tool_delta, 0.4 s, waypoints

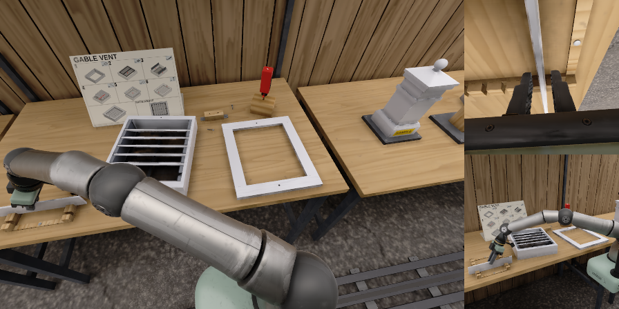R -646 635 307, -49 86 -9, 18 0 -98, 22. Base. Camera 696, 0 78 62, 100 0 0

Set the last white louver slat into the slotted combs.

R499500500500500500478
